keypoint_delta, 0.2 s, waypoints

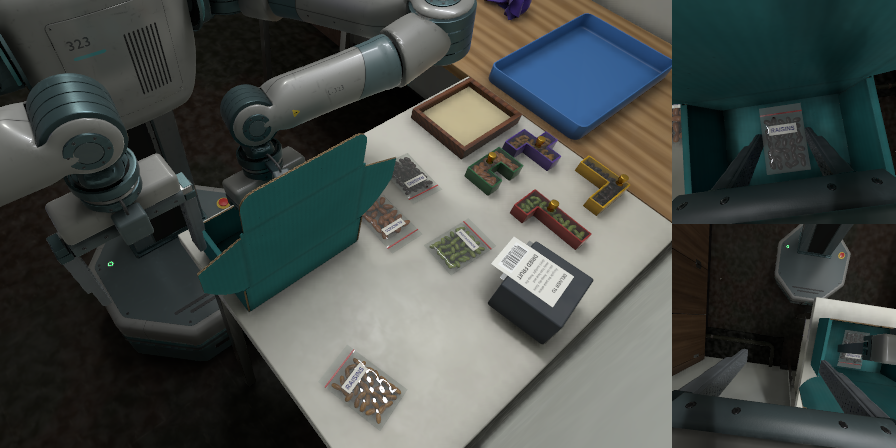R -216 574 319, 0 100 0, 78 0 62, 128. L -54 725 461, 16 97 -20, -78 0 -63, 75. Base. Camera 747, 5 82 57, 100 -6 0

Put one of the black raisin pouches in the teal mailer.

R500500500 L500503500503499503496500497 B500500500
